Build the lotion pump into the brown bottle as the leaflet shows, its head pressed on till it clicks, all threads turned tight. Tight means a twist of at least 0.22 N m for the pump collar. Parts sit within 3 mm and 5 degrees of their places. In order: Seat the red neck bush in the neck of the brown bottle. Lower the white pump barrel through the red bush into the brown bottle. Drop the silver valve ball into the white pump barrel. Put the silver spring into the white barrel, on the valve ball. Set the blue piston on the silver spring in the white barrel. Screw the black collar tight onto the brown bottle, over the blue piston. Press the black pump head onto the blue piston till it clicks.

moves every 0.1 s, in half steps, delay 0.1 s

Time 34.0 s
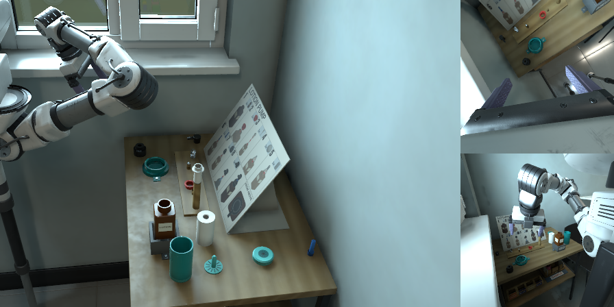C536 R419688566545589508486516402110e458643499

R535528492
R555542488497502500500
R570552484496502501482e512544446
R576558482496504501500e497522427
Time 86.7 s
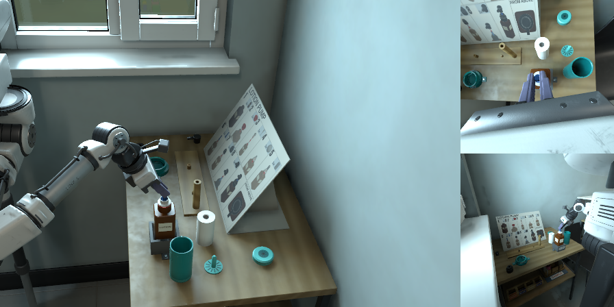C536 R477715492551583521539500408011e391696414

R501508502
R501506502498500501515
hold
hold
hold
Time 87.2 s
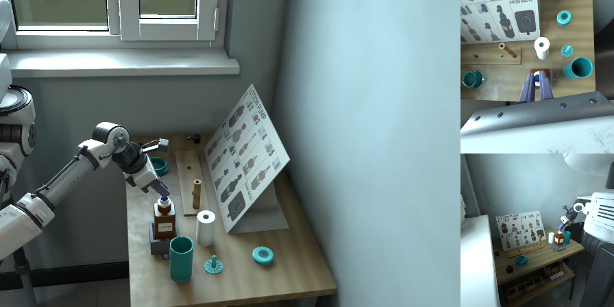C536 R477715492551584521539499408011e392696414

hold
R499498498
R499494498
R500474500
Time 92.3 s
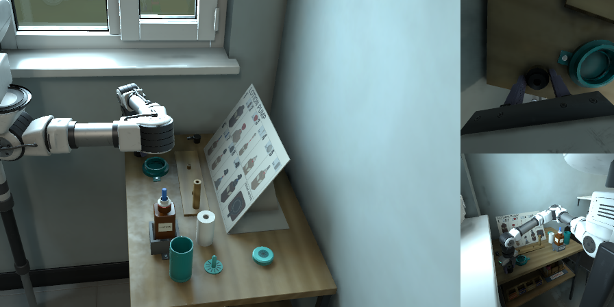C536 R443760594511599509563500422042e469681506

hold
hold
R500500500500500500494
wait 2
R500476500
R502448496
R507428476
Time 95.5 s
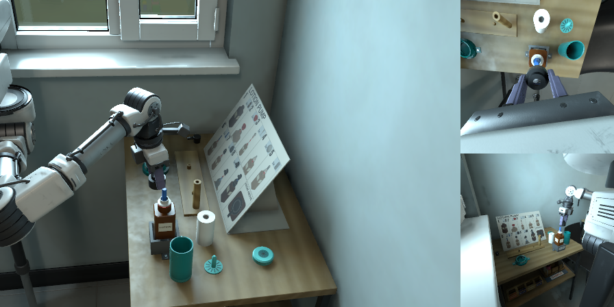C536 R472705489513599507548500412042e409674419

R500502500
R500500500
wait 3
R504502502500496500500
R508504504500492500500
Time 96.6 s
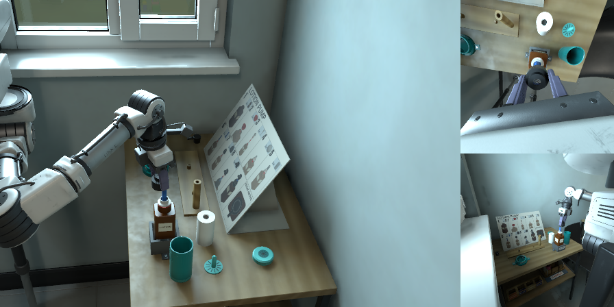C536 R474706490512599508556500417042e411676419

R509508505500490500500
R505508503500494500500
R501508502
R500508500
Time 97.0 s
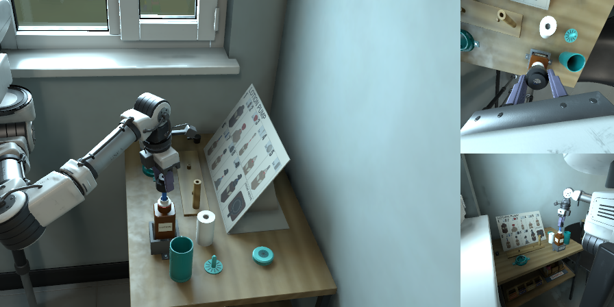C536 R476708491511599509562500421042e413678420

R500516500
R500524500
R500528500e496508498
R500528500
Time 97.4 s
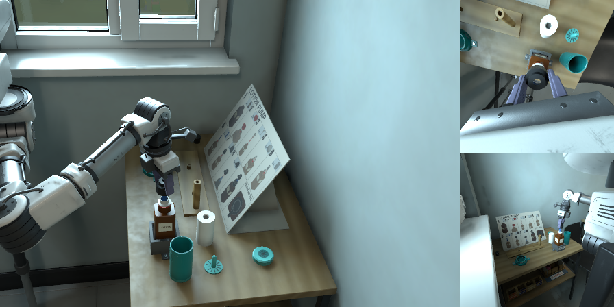C536 R476712491511599509562500421042e413680420

R500522500
R500516500
R500514500
R500516500
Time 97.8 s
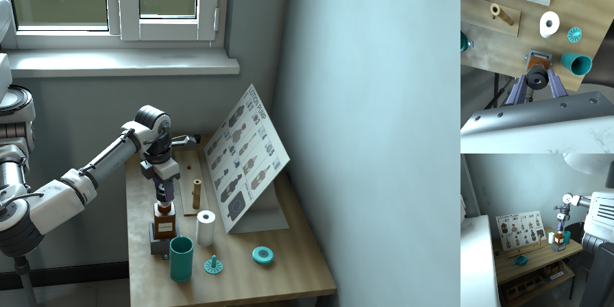C536 R476717491511599509562500421042e412682419

R500516500
R498516501
R498516501
R500518500
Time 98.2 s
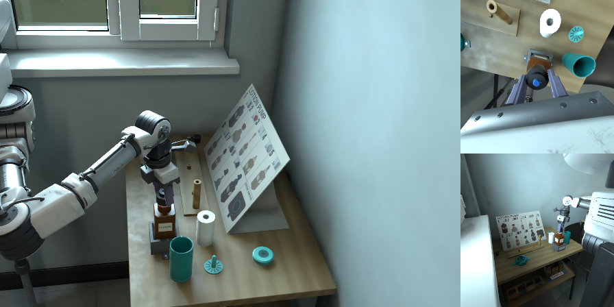C536 R476720491511599509562500421042e412684419

R499518498
R500516500
R500510500500498500500
hold
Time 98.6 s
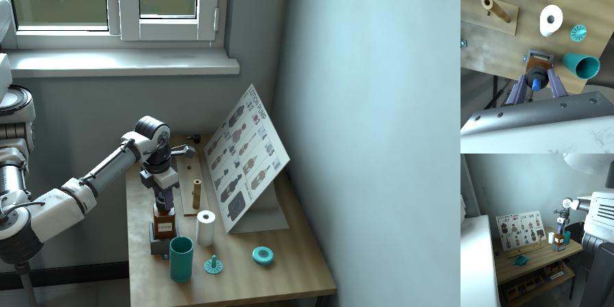C536 R476723491511599509562500421042e412686419

hold
R500506500498548501500e499480498
R502506499498596501500
R499506498498614501500e509464505
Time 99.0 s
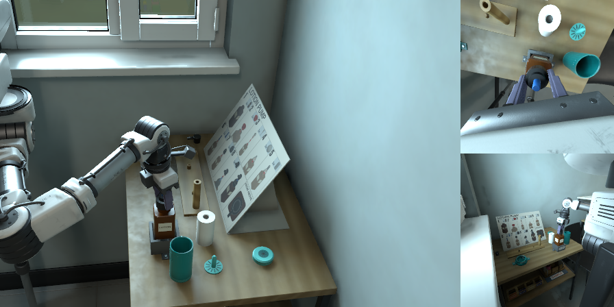C536 R476723491513599506542500409042e412683419

R499506498498616501500
R499506498498616501500e523466512
R499508498500616503500e525464515
R499508498500616503500e527466517
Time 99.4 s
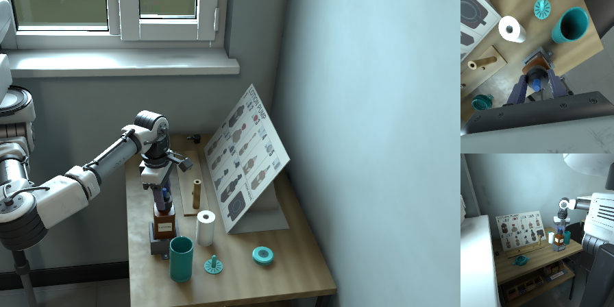C536 R476724491514599495469500405042e415677421

R499508498498616501500e529472520
R499508498498616501500e525472518
R499508498500616503500e521474516
R499508498500616503500e518478516
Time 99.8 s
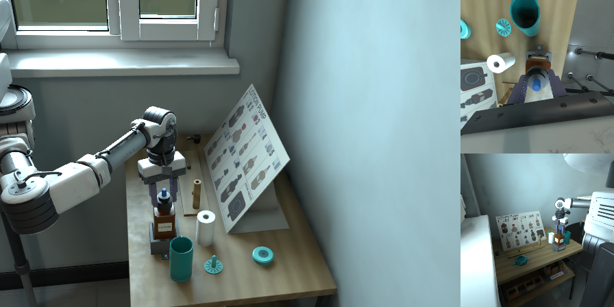C536 R476724491504599486404500472042e422669426

R497508500498616501500e513480513
R497508500498616501500e509482511
R499508498500616503500e502484506
R500508500500616503500e497484503
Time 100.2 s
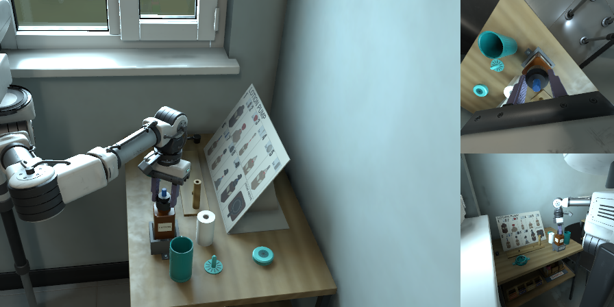C536 R476724491494599487411500545042e423665428

R500508500500616503500e492484499
R500508500500616500500e485482497
R500506500500618500500e481484495
R500506500501618502500e474480493
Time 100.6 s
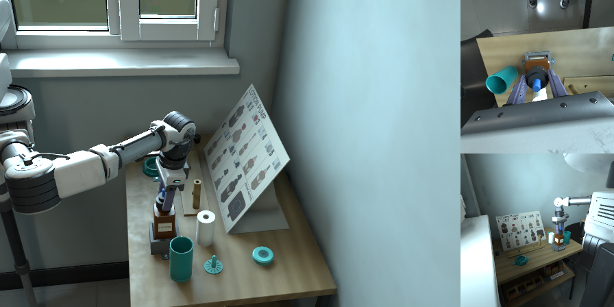C536 R476724491486599497476500597042e421661428

R500506500501616502500e472502484
R500508500500616500500
R502506499498616501500
R502506499501616502500e469506484
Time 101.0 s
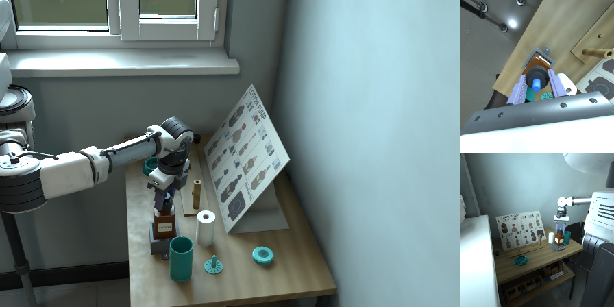C536 R476724492489599510567500575042e414658425

R502506499500616500500
R502506499498616501500e471504487
R502506499498608501500
R499506498500568500500e483496496
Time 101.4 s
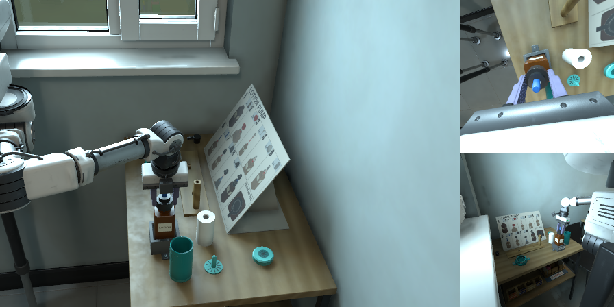C536 R476724492500599514600500499042e408658423

R499506498500526500500
hold
hold
R499504498500500500511
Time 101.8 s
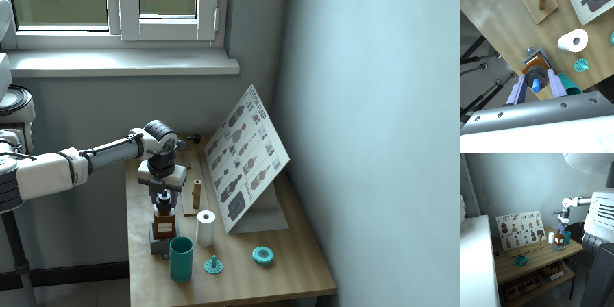C536 R476724492503599514598500479042e407658422

R499504498498494501500
R499504498491456502500
R499504498484416500500e534510511
R500500500482396497500
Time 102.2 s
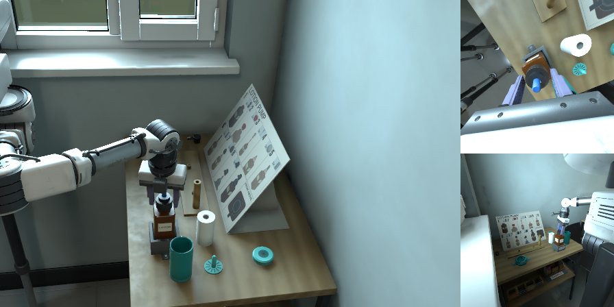C536 R476725491499600509599500511053e411659423

R500498500482392494500e528508508
R500500500491392495500
R500502500496392498500e510524497
R500502500500392500500
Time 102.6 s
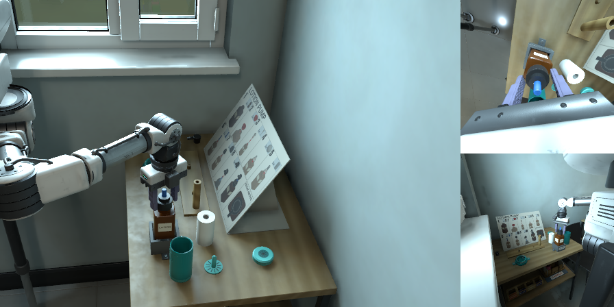C536 R476725491500600500568500573053e415662424

R501500502500392500500
R500500500500392500500e506530495
R500500500500392500500
R500500500500392500500e505524496
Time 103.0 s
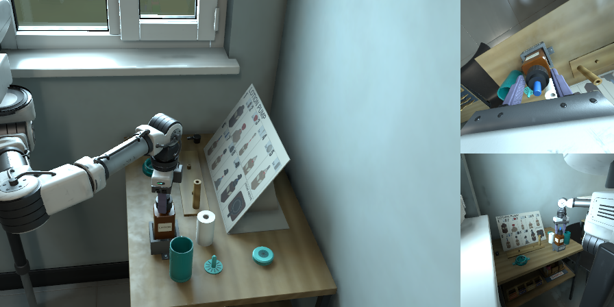C536 R476725491500600500493500600053e416669423

R500500500500392500500
R498500501502390499500e504524499
R500502500502390499500
R500500500500392500500e504520499
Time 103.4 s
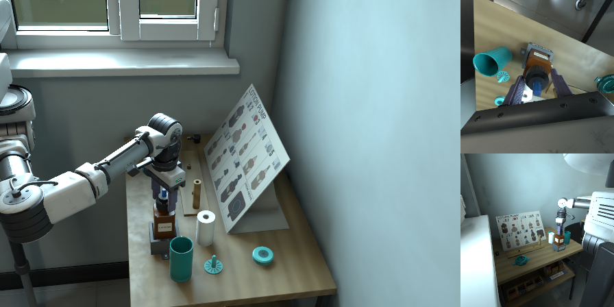C536 R476725491500600501416500555053e417676422

R500500500500392500500
R501500502500392500500
R500500500500392500500e506520501
R500500500502392499500
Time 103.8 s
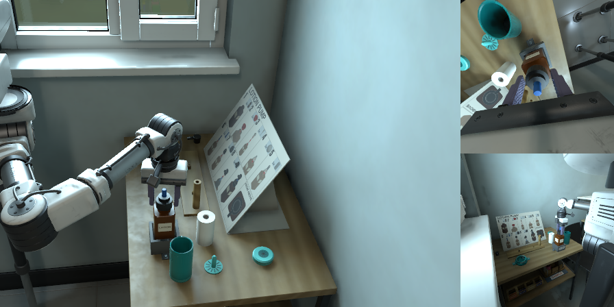C536 R476724491499600500401499487053e419680422

R500500500502392499500e497488500
R500502500500390500500e493474498
R499500498499398498485
R500500500502438499500
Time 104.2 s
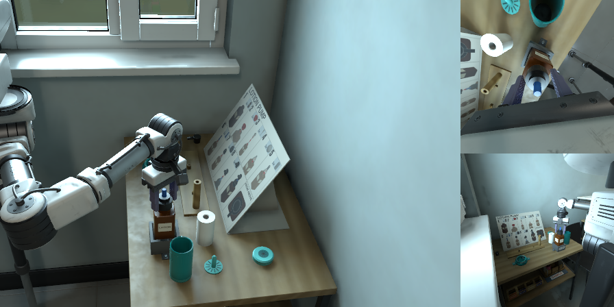C536 R476725491499600500442499419053e419679422

R501500502500478500500
hold
hold
hold
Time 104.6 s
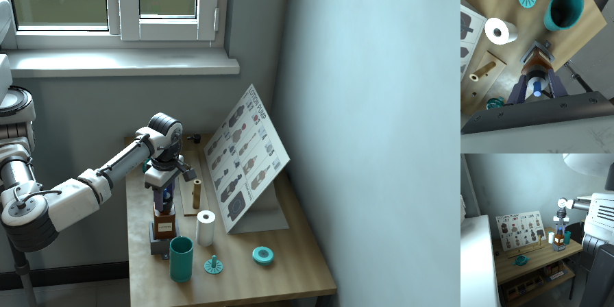C536 R476725491500600500458500409042e419681422

R499500498500508500494
R499500498500548500500e497490500
R500500500500592500500e493476498
R500500500498612501500
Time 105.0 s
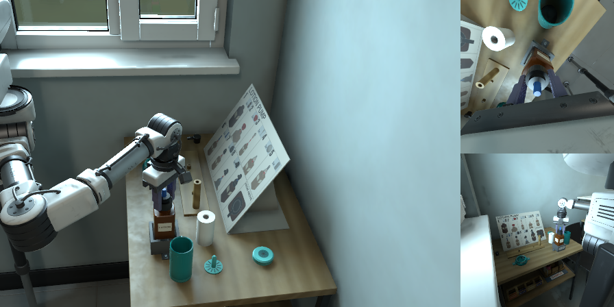C536 R476725491500600500429500430042e418679422

R500500500498614501500e496472501
R499500498500614503500
R499500498500616503500e497474503
R499500498500616503500
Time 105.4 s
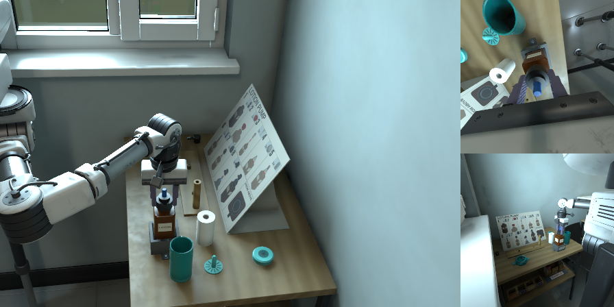C536 R476725491500600501400500498042e417675422

R499500498500616503500e497468505
R498500501500614503500
R498500501500614503500e498468507
R500500500500616503500
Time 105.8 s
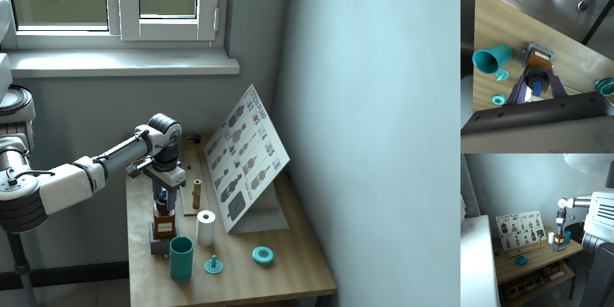C536 R476725491500600500433500575042e416669423

R499500498500616503500e492462506
R499500498501616502500
R500500500500616500500e492462509
R500500500498614501500e500488503
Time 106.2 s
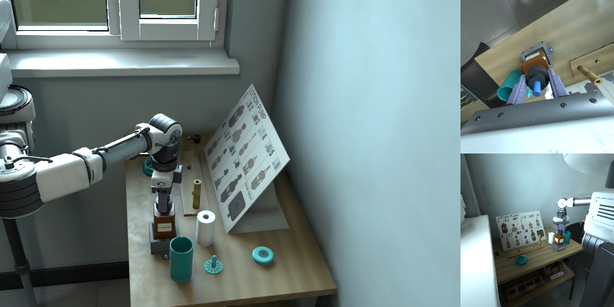C536 R476725491500600500514500599042e415661424

R500502500498614501500
R500502500500616500500e498494501
R500500500500616500500e500508497
R500500500500616500500
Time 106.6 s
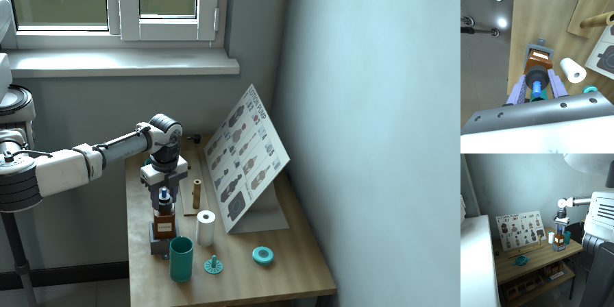C536 R476725491500600500590500544042e414659425

R500500500498616501500
R499500498498614501500e495464512
R499500498498606501500
R499500498500568500500
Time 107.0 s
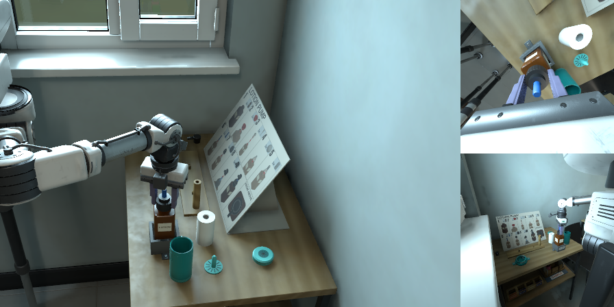C536 R476725491500600500596500471042e414655426

hold
hold
hold
R500500500498500501511
hold
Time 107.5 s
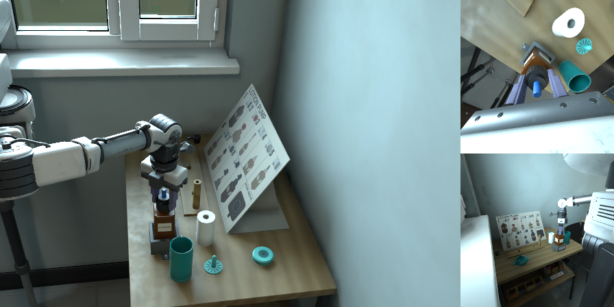C536 R476725491500600500588500453042e413653427

hold
hold
hold
hold
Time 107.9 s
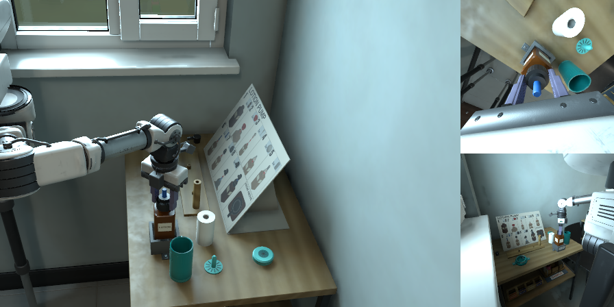C536 R476725491500600500588500453053e413653427

R500500500500474500500e500504497
R500500500500428500500
R500500500502394499500e505538488
R500502500502384499500
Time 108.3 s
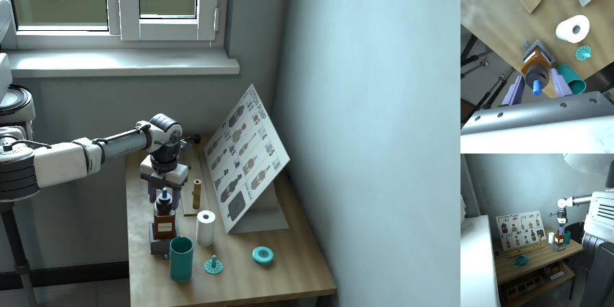C536 R476725491499600500597500476053e414655426

R500500500500384500500e508536491
R501500502500384500500
R501500502500384500500e508532494
R500502500500382500500
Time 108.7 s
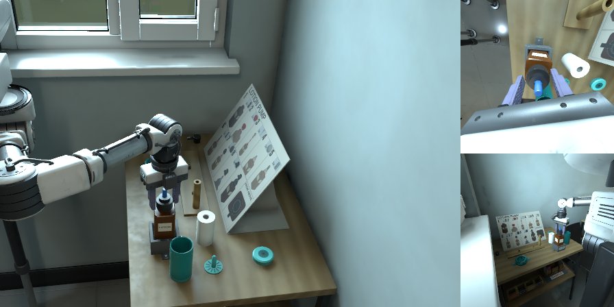C536 R476725491500600500581500559053e415664424

R500500500500382500500e506532495
R500500500502384499500
R500500500500384500500e505526496
R500500500500382500500
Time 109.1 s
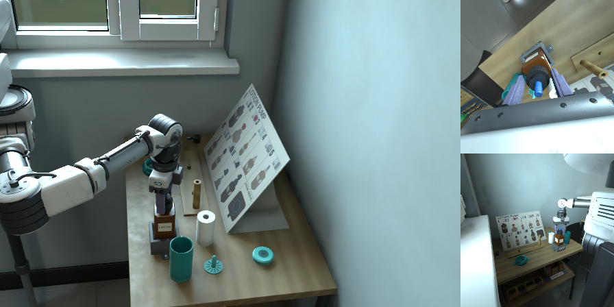C536 R476725491500600500506500600053e417671423

R500500500500382500500e503522497
R500500500500384500500
R500500503500384500500e507524499
R500500500502384499500
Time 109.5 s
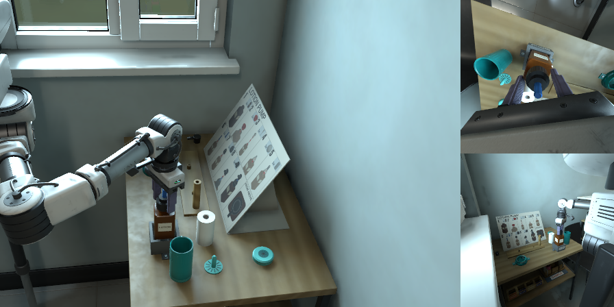C536 R476725491499600500420500560053e418678422

R500502500502382499500e502520499
R500502500500382500500
R500500500500384500500e507520502
R500500500502384499500e498488501
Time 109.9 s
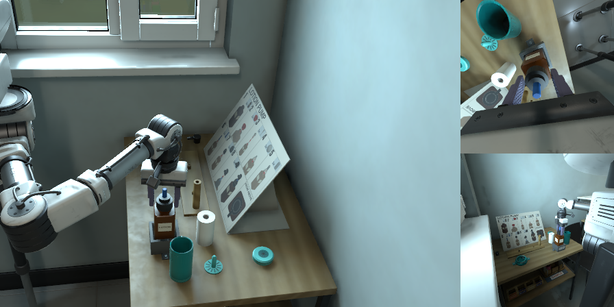C536 R476725491499600500401499487053e419682422

R500500500502384499500e493478498
R499498498499384498500
R500500500500408500484
R501500502500456500500
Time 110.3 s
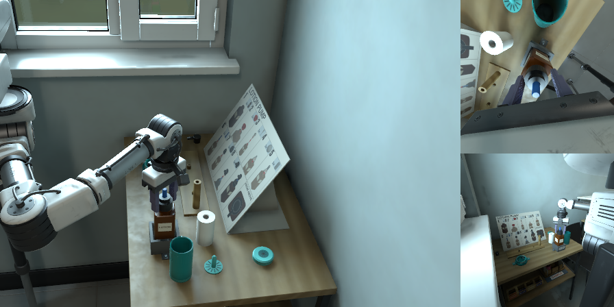C536 R476725491500600500454500411053e419682422

R500500500500490500500
hold
hold
hold
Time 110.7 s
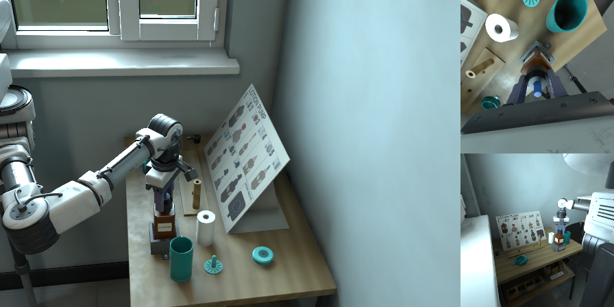C536 R476725491500600500464500407042e419683422

R500500500500526500500e495490497
R500502500500572500500
R500502500500604500500e494476499
R500502500500614500500
